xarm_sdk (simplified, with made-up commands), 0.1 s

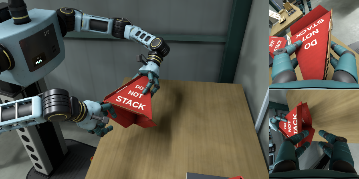R 527 -196 226, 20 64 -74, -1 -76 -65, 24, tips 19 -20 131, 19 19 131, -19 20 131, -19 -20 131. L 558 13 198, -6 -86 -50, -89 27 -37, 63, tips 19 42 130, 19 -38 131, -19 -35 131, -19 42 131. Base. Camera 863 -663 761, -35 72 -59, 91 41 -5
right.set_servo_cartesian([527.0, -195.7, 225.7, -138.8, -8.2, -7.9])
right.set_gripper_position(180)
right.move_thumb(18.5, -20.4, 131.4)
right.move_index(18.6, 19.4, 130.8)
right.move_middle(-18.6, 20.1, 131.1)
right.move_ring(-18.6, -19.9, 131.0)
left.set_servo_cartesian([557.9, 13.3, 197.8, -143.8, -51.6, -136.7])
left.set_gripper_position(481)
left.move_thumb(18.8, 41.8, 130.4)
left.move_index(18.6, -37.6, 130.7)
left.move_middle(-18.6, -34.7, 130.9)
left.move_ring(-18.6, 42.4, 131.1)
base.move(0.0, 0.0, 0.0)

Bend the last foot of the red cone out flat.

right.set_servo_cartesian([528.3, -194.1, 214.8, -135.5, -7.9, -7.6])
right.move_thumb(18.5, -20.3, 131.8)
right.move_index(18.6, 19.6, 130.8)
right.move_middle(-18.6, 20.5, 131.0)
right.move_ring(-18.6, -20.0, 131.1)
left.set_servo_cartesian([558.2, 13.7, 197.8, -201.5, -57.5, -68.7])
left.set_gripper_position(368)
left.move_thumb(18.7, 15.2, 125.6)
left.move_index(18.6, 2.5, 118.6)
left.move_middle(-18.6, 2.8, 117.9)
left.move_ring(-18.6, 3.7, 121.2)
base.move(-0.1, -0.1, 0.0)
